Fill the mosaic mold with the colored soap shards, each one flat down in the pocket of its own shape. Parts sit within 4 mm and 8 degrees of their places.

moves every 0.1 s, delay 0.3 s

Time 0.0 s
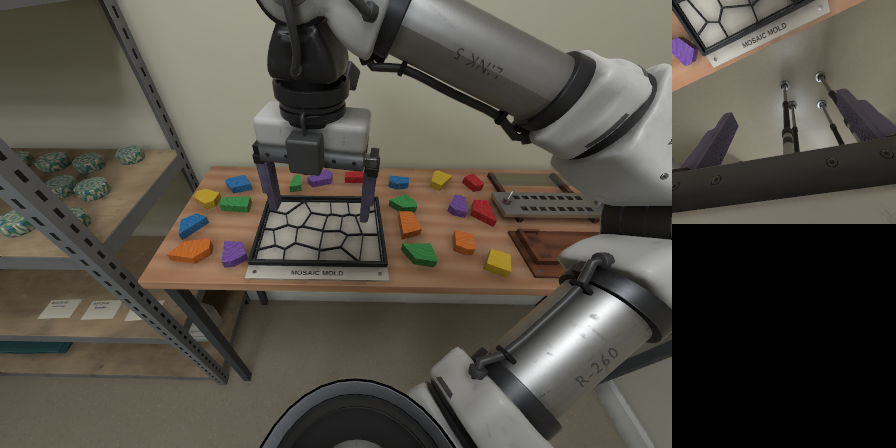C545 R497557313500600501598500480110e575535285

hold
B505499500
B517496500
B533491500
B547488500
B554486500
B554486500
B546488500
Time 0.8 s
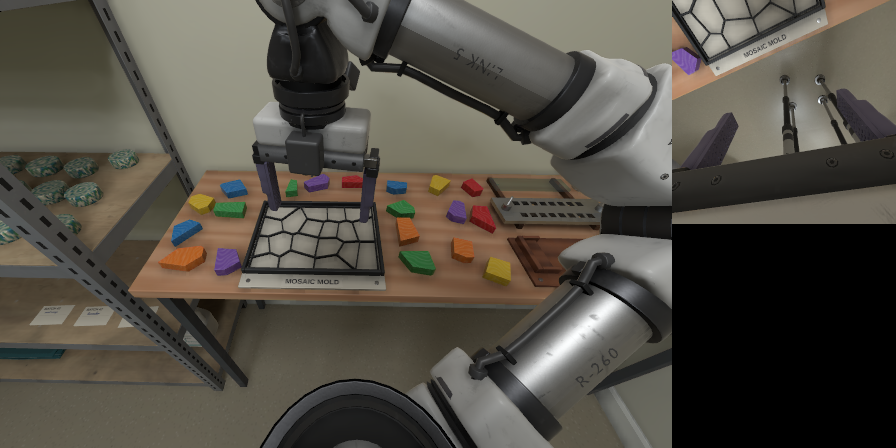C545 R497557313500600501598500480110e574535283

B532492500
B515496500
hold
hold
hold
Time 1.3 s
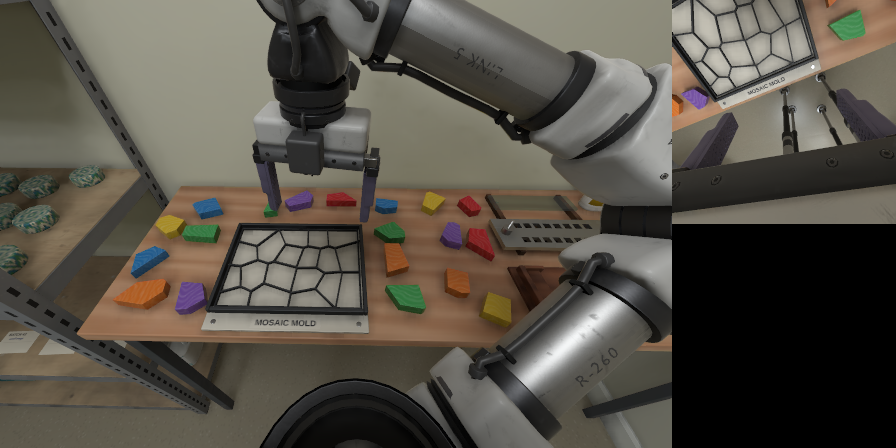C545 R497557313500600500598500480110e574535283

hold
hold
hold
R506501500500500500460
R514503500500500500460
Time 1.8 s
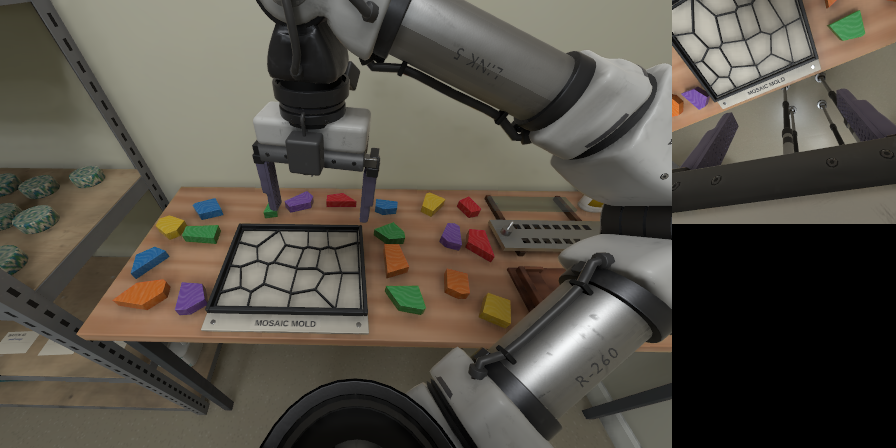C545 R497557313500600501598500480110e575535285

R528507500500501500460e517515483
R539510499500502500500e523510463
R548514499500504500460e525505445
R552516499500505500473e522503438
R554518499500506500500e517507441
R554519500500506500500e512506443
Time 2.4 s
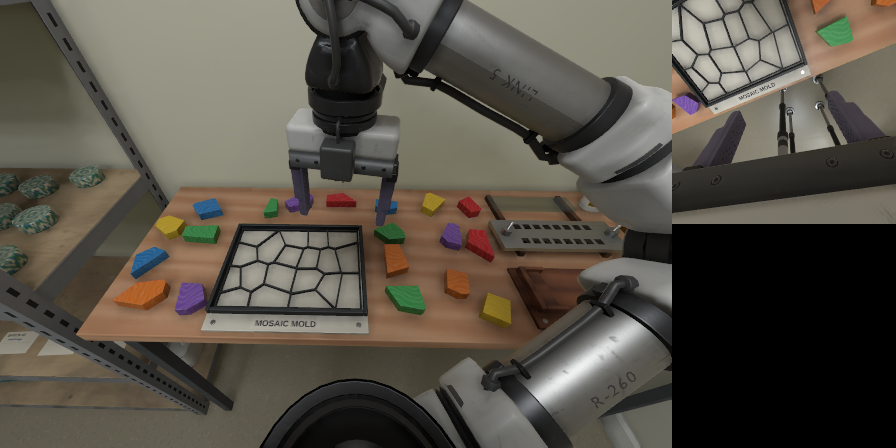C545 R505559313500600501598500479092e581539277

R553521500500506500500e509509450
R553522499500507499500e504506452
R552524499500507499500e502508458
R551525499500507499500e498503460
R550526500500507500500e499506467
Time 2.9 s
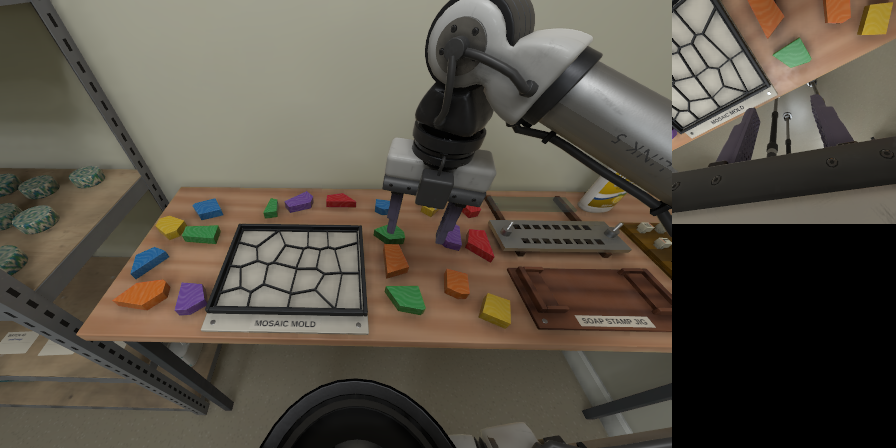C545 R534569312499600500595501469058e589543248

R549528499500508500500
R547531499500508500500
R545534500500508499500e501513481
R542538500500507499500e497503481
R538540499501506499500
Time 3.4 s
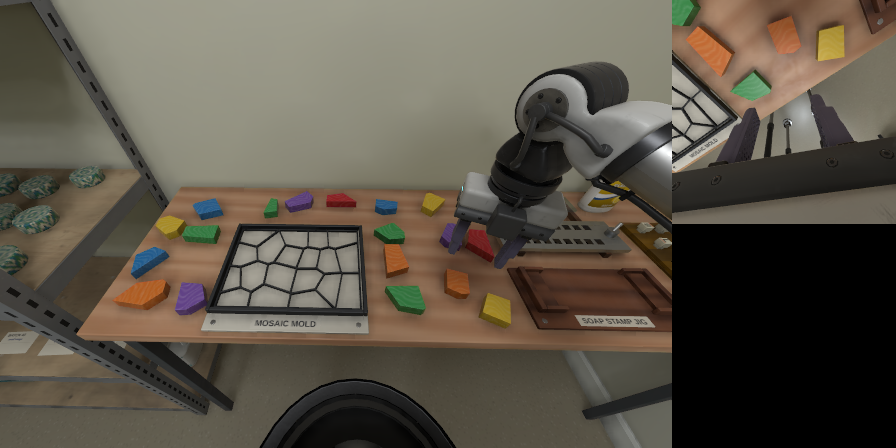C545 R560582312499600500590501457058e589547230

R530542499501505499500
R521541500500504500500
R511532500
R504521500
R501510500
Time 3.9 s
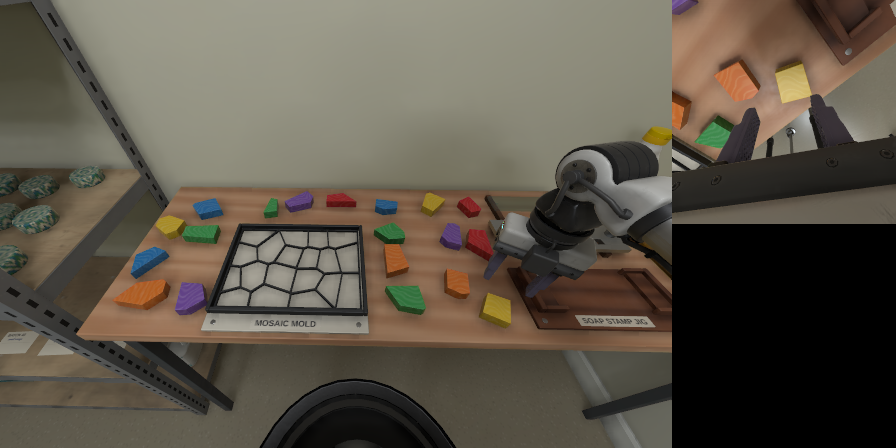C545 R580602311500600500585500447058e590554222

hold
hold
hold
hold
R500503500
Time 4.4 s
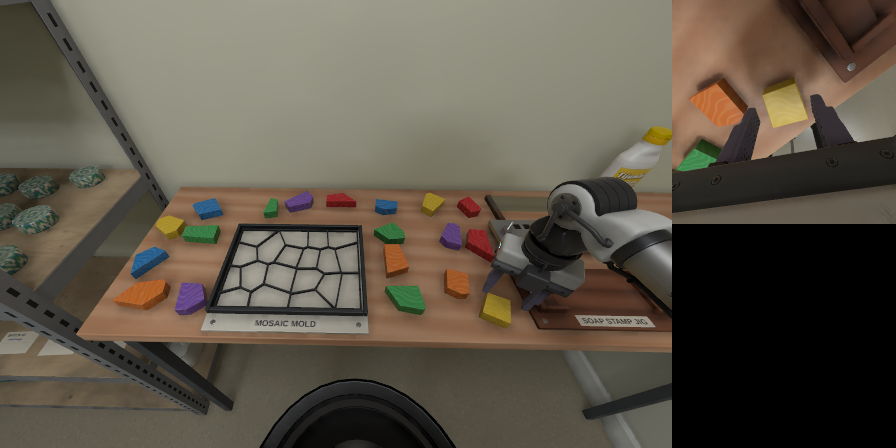C545 R583612311500600500584500445058e591560222

R499508500
R499513500
R499515500
R500514500
R500511500
R500507500
R500504500
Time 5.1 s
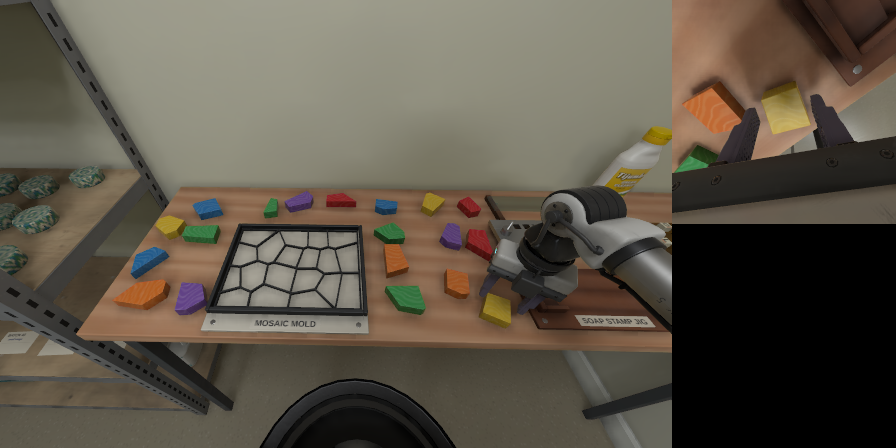C545 R583616311500600500584500445058e591562221

R500502500
hold
R500500500500500500484
hold
hold
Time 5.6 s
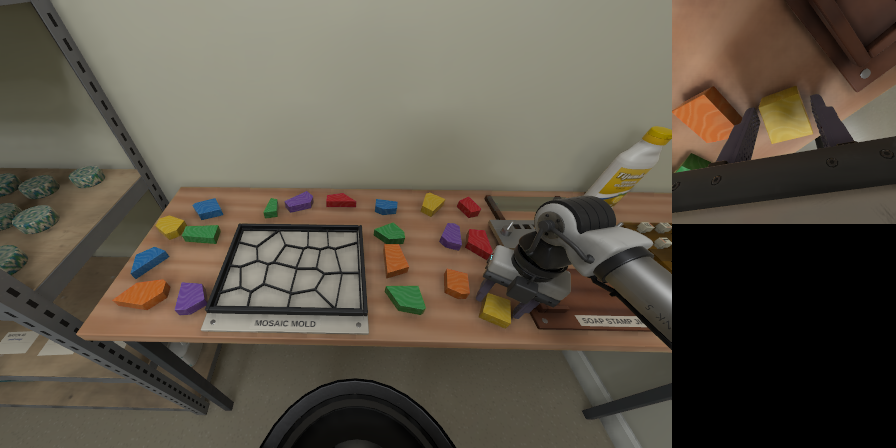C545 R583620311500600500584500445058e592563221

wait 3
R500499500
R500494500
R498487501
R489478504
R478474507500499500500
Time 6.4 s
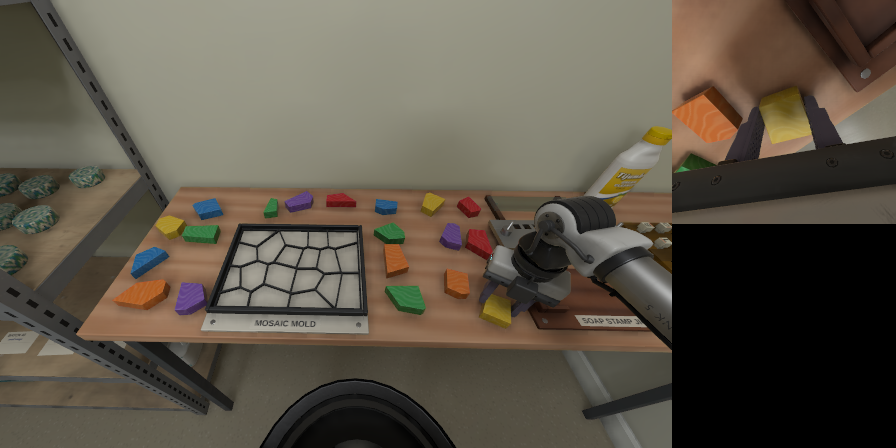C545 R583619311500600500584500445045e592563221

R463478511500498500500
R452486515500498500500
R446492517500497500500
R445494517500497500500e501486537
R445496517500497501500e500486539
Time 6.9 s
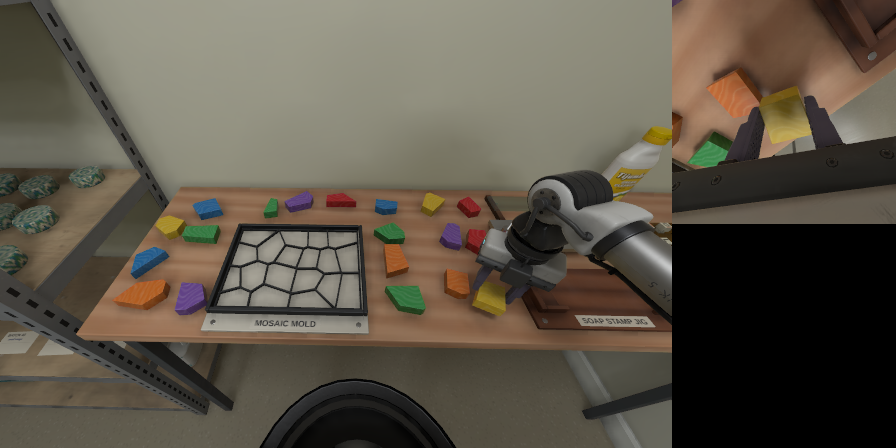C545 R575610314500600500584500446045e591558225

R445497517500497501500
R446498517500497501500
R446498517500497500500
R445499517500497500500
R445499518500497500500
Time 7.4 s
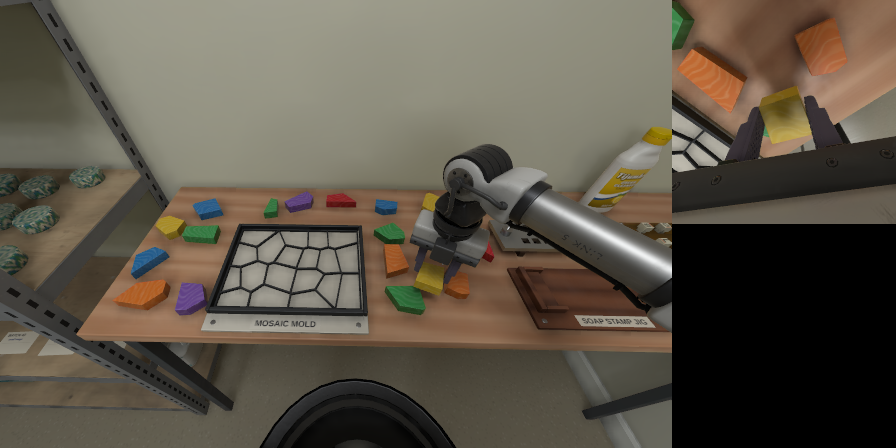C545 R547607323500600500587500451045e592551245

R446500518500497501500
R446500518500497501500e482505556
R445501517500497500500e479509557
R445502517500497500500e472504555
R446504517501497500500e467497550
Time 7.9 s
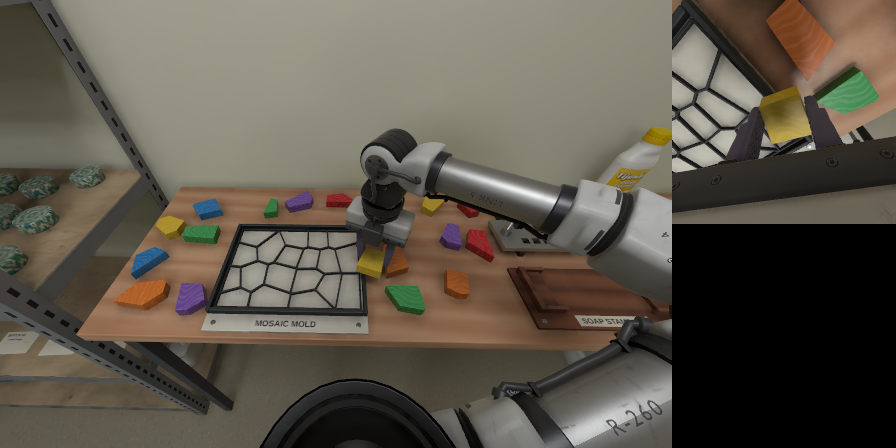C545 R519606332501600500590499456045e586546272

R447504518501497500500e464496546
R450506517501497501500e464498541
R455507515500498501500
R469508510
R482508506500499500500
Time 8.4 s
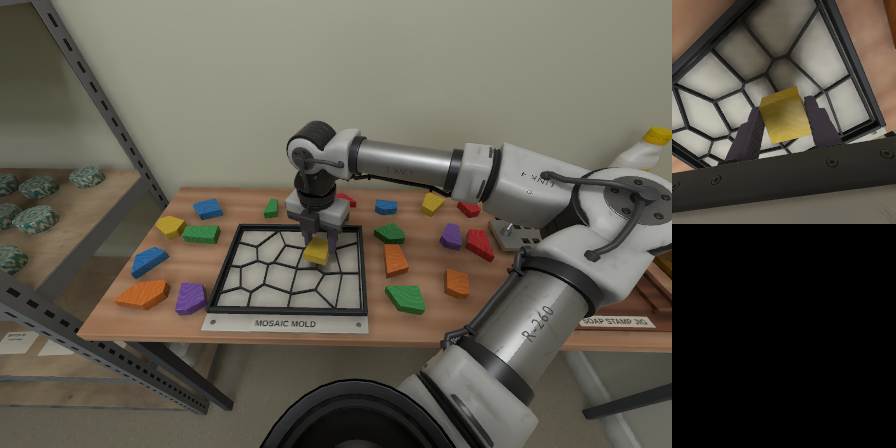C545 R492608341501600500592499460045e571546299

R493507502
R498504501
R500502500
hold
hold
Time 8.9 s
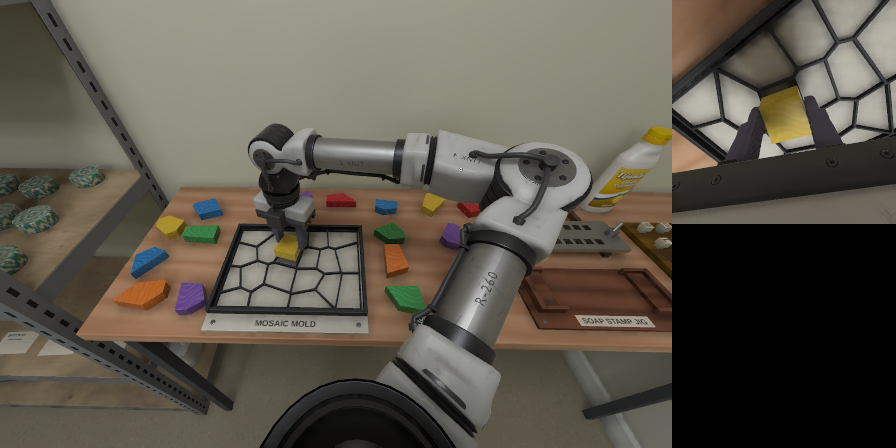C545 R477611346500600499593499463045e560547311

R499502500501500500500
R498505500502499500500
R498507500502499500500
R499508500502500500500
R500507500501500500500
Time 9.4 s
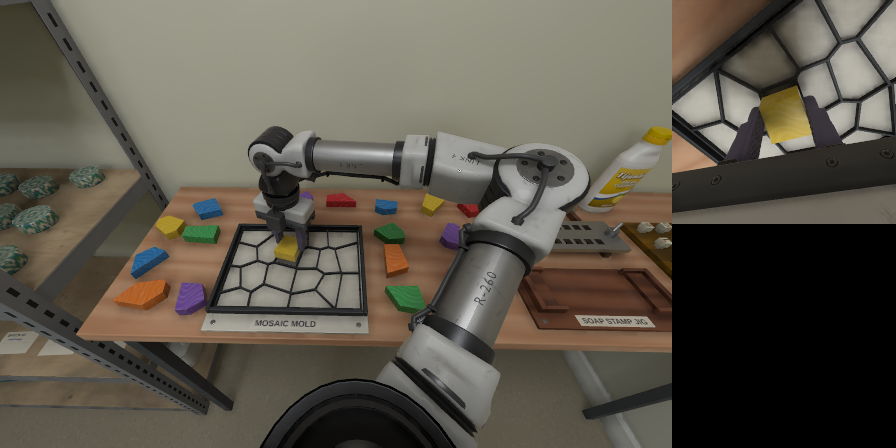C545 R477613346500600500593500463045e560548311

R500506500
R500505500
R500505500
R500504500
R500503500
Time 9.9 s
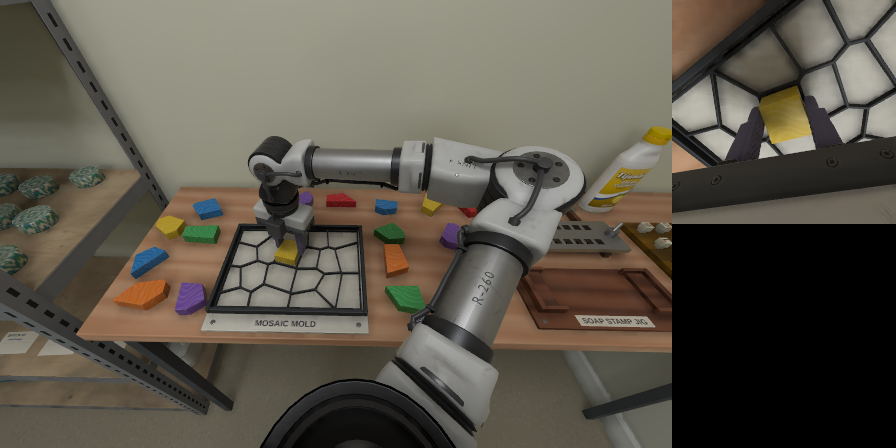C545 R476616346500600503593501463045e560549311

hold
hold
R500502500500500500510
R500502500500500500506
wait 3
R500500500
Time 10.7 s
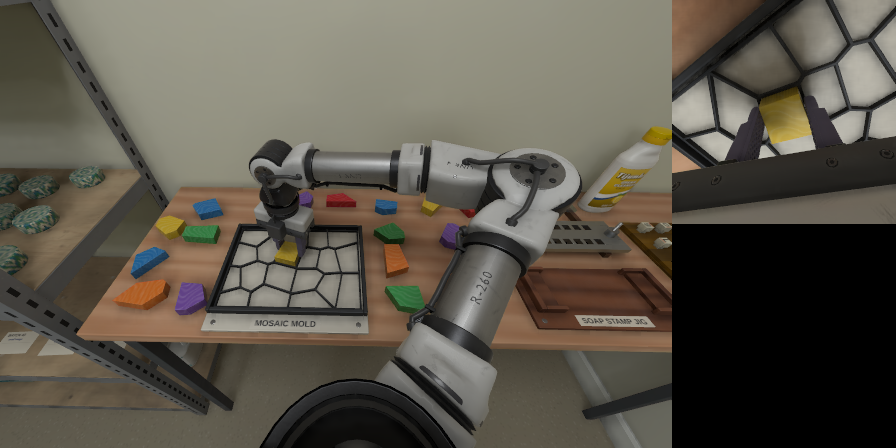C545 R476617346500600502593500463045e560550312

R500496500
R500491500
R494484500500499500500
R482479499500496500500
R468480499500492500524
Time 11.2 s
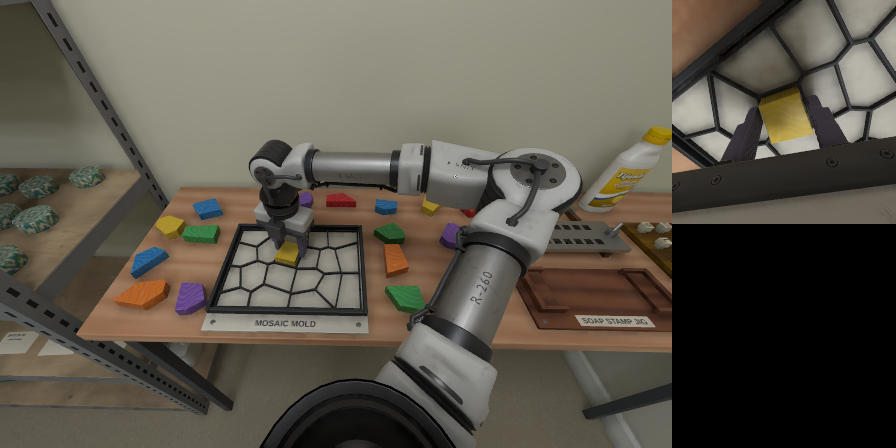C545 R476617346500600502593500463051e560550312

R456486498500490499500
R450491499500489499500
R448494498500488500500
R448496498499487501500
R448497498499487500500
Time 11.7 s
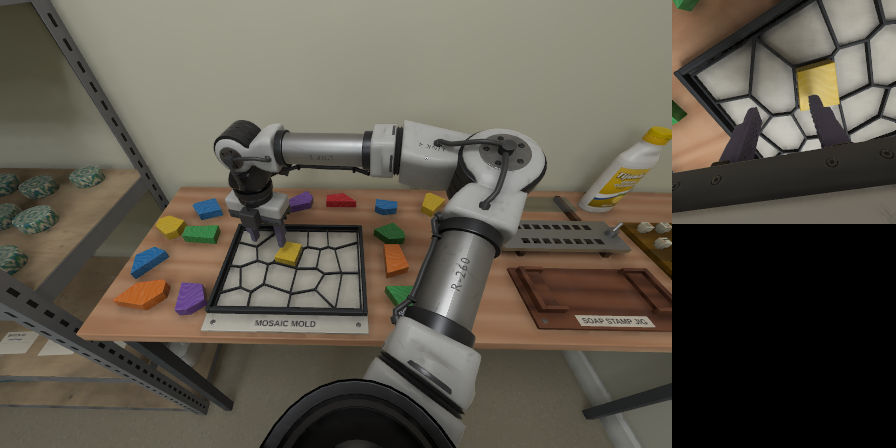C545 R462609345501600502597500474061e550546317

R448498499500488500500
R447499498500488500500
R448500498500488501500
R448500498500488501500
R448501499500488501500
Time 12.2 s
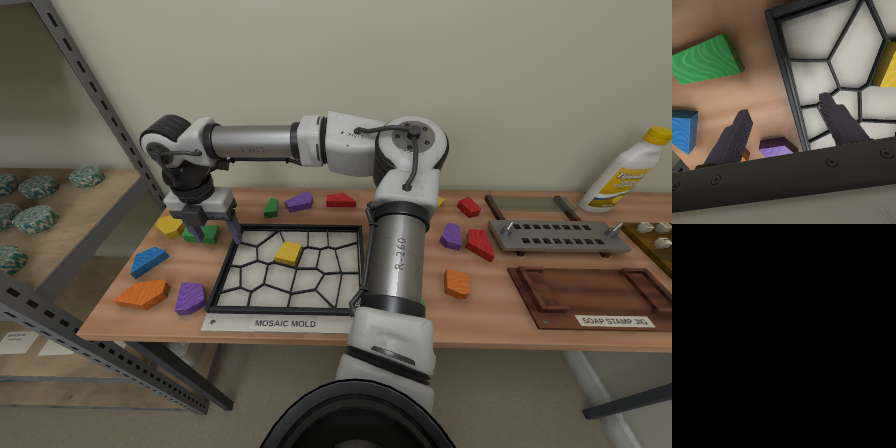C545 R436607345501600501600499496075e527547327

R447503498500487500500
R450505498500488500500
R454506498500489501500
R464507499500491501500
R476508500501494501500
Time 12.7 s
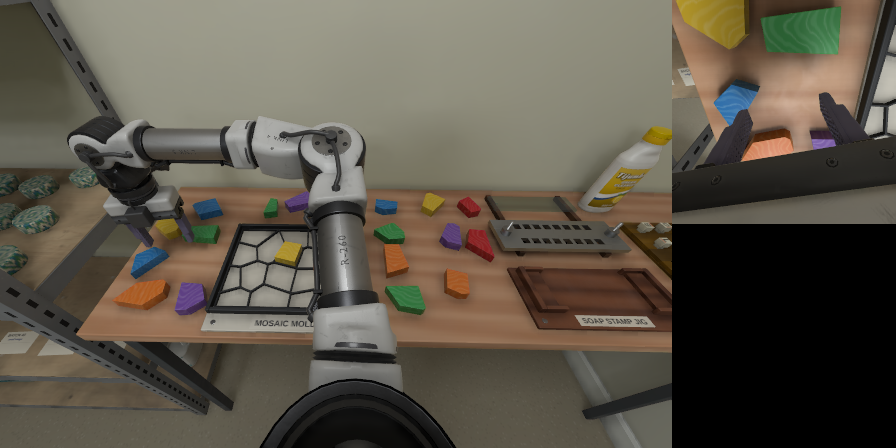C545 R409608344501600500598499518075e501550331

R488507500
hold
R499500500500500500500
hold
R500500500
